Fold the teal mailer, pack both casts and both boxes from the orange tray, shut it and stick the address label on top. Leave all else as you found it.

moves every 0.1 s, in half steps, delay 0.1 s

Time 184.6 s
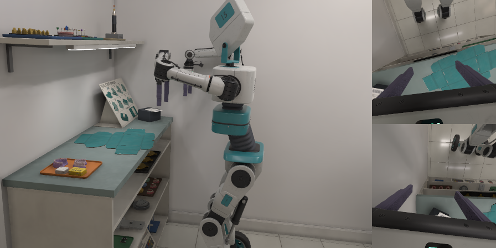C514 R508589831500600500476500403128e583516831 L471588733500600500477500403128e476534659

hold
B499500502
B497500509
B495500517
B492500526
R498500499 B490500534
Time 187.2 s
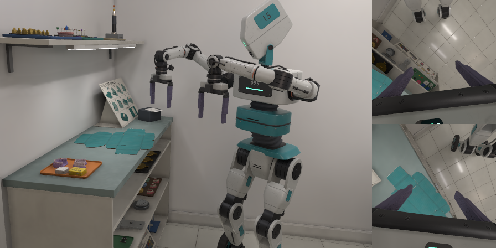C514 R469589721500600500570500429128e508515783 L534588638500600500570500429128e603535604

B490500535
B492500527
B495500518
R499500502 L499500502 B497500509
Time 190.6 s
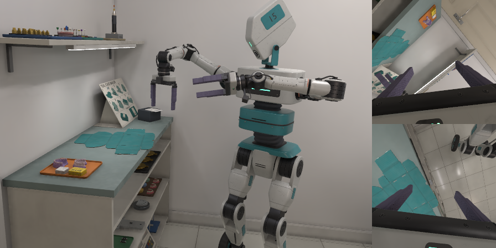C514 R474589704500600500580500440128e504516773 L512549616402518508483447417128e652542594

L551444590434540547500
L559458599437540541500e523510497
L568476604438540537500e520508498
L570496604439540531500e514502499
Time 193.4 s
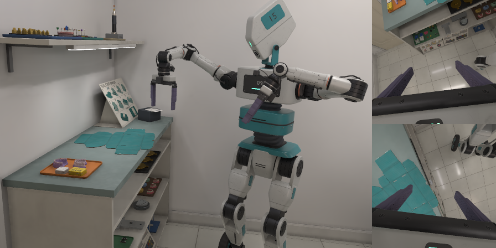C514 R474589704500600500580500440128e504516773 L570584620450586496526519595128e672540594

hold
hold
L500500500
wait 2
R499502497499500502500
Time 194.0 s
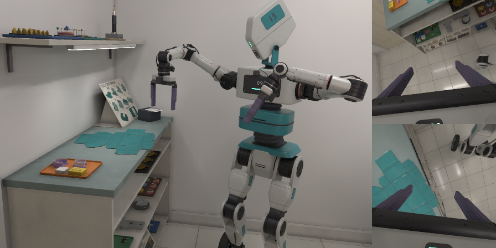C514 R474589704500600500580500440128e504516773 L570584619450586495526521594128e672540594

R495504492496500502500
R493506489493500503500
R489508484490500505500e500504507
R485510479488500509500e501506510
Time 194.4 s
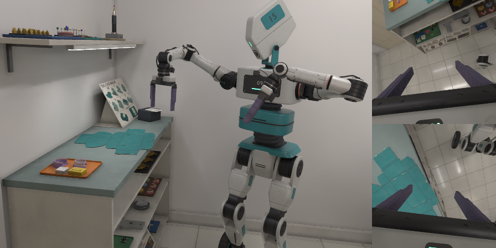C514 R472590702498600496580499440128e504517774 L570584619450586495526521594128e672540594

R484512472485498510500e502508513
R483514466479498511500e502512513
R483510459477498512500e501514514
R482508452476496513500e500518516
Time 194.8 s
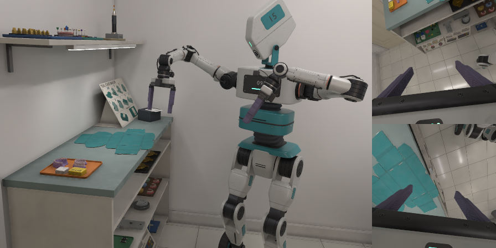C514 R469592697492599486581498441128e504518776 L570584619450586495526521594128e672540594

R484504446470496515500e500520516
R487502441467494515500e500522519
R490494435465492516500e500524519
R494486429462490517500e500526519
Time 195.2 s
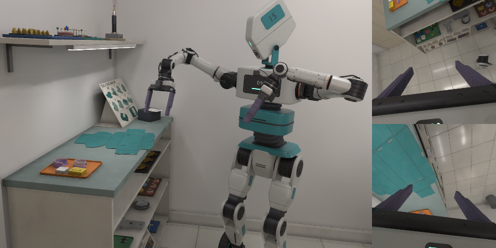C514 R466593684481590462583494445128e504522779 L570584619450586495526521594128e672540594

R499474425458488519500e499532521
R504462420454484521500e499532521
R509446419451478526500e500534519
R513428421450474533500e500538519
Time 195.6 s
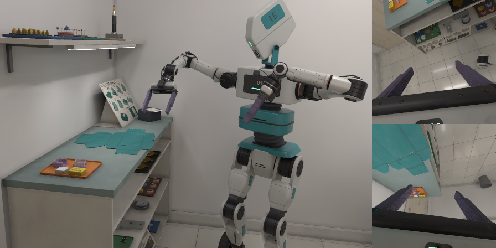C514 R466587667475570433590491457128e504528783 L570584619450586495526521594128e672540594

R515408425449470546500
R516390435449466560500
R522384448455464571500
R525386463461468579500
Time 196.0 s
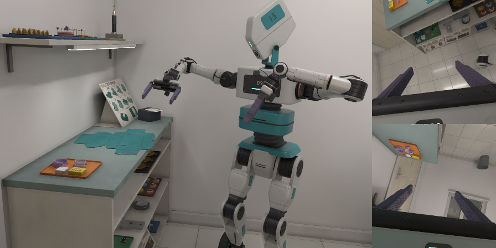C514 R469566652476530408597516480128e504537786 L570584619450586495526521594128e672540594

R530396474466472587500
R539406479470474592500
R550420484473476594500
R563434485477478596500
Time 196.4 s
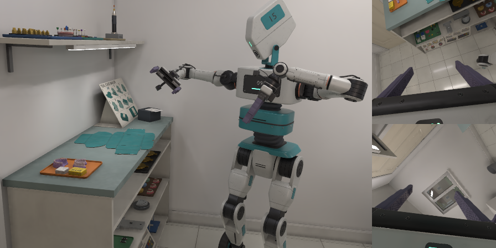C514 R477544646490494401570571489128e502547787 L570584619450586495526521594128e672540594

R576450487477478596500
R586468489477476596500e482536475
R593486489478476597500e483526471
R598504489478476597500e481518470
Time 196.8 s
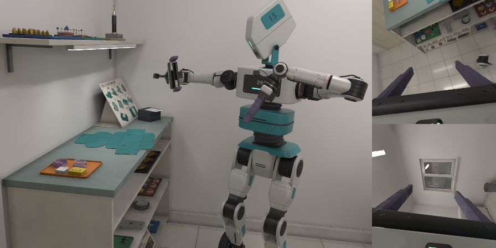C514 R495534644518480404507598480128e499555783 L570584619450586495526521594128e672540594

R597524494481474596500e483516466
R592538495482472595500e482514464
R584556497484472591500e483508462
R573566500487472590500e483500462
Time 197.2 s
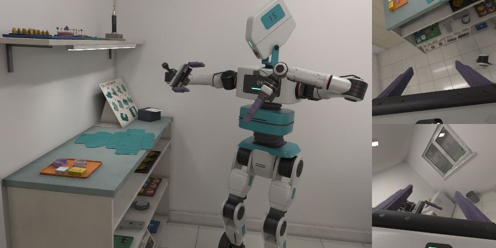C514 R513539642545488412452580465128e496558775 L570584619450586495526521594128e672540594

R557576499489472587500e485498463
R539580501490470585500e485494463
R524584503492470582500e486488461
R508582502495472577500e488488462
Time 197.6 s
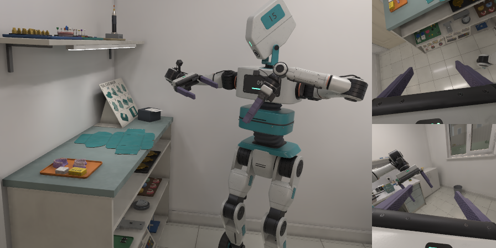C514 R527557642563522425422525442128e492558767 L570584619450586495526521594128e672540594

R495578504497474573500e490486463
R481572505500476570500e491482469
R469564505502478567500e493482470
R462556505503478560500e493480473
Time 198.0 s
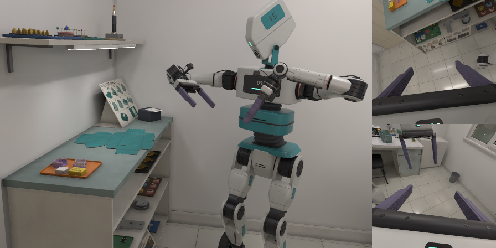C514 R525574643556553436433483427128e490555760 L570584619450586495526521594128e672540594

R457546505503480556500e494480475
R455536505505484550500e497482477
R455528505505486545500e498480480
R457522505507488539500e498484485
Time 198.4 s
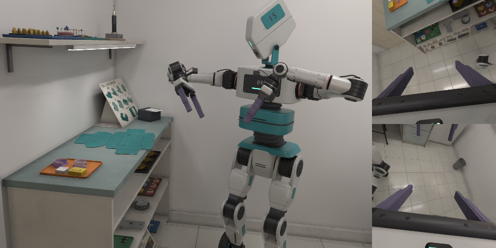C514 R515583644538574445456462418128e489551755 L570584619450586495526521594128e672540594

R460516504505490534500e499484483
R466510503505492526500
R473506502504494521500
R480504502502496515500
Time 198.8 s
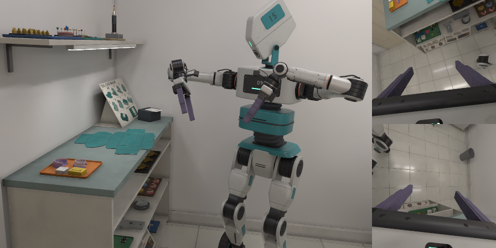C514 R507587645523584450472457414128e489548752 L570584619450586495526521594128e672540594

R489502503501498510500
hold
hold
R498500499
hold
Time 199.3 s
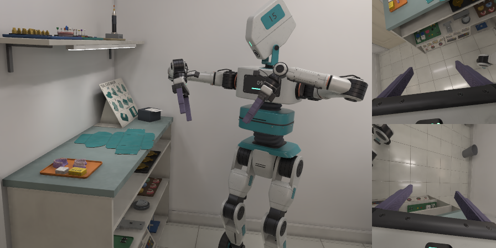C514 R505587645519585451476456413128e489547751 L570584619450586495526521594128e672540594

hold
B504500501
B513500503
B523500505
